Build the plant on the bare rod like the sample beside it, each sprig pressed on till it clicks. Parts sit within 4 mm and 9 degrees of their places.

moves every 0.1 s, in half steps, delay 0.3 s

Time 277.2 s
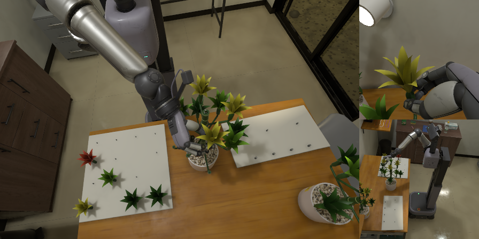C561 R511605288581557489483505402006t512528604i521547606m505548605r491536547e429549362

R464494506496500495500t502506498i498495498m501498499
R465494504496498495500
R479496506r500500501
Ri499496498
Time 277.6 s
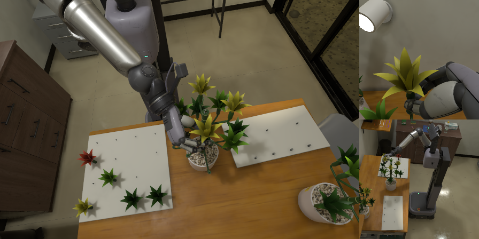C561 R507602289582556488483504401007t512528604i521547606m505548606r491536547e423548361

hold
hold
hold
hold
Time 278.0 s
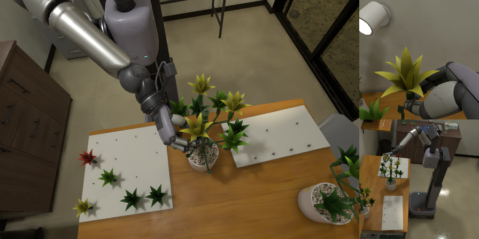C561 R504602290583555489484503401008t512527604i520547605m506548605r491536548e417548359

hold
hold
R500498500
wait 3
Re492504493
